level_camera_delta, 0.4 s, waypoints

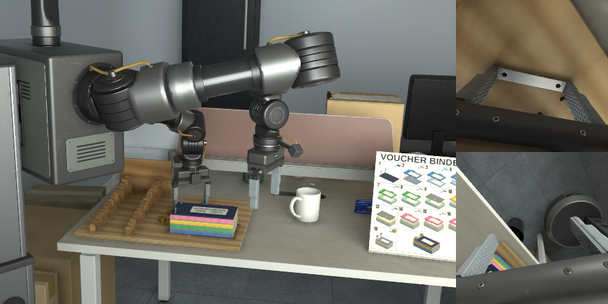R 104 495 1403, 0 100 0, -48 0 -88, 110. L -104 715 1943, -1 100 -1, 91 1 42, 99. Base. Camera 1489, 1 27 96, 100 -3 0

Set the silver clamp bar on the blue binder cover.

R500500500500500500500 L500447496500498500488 B500500500
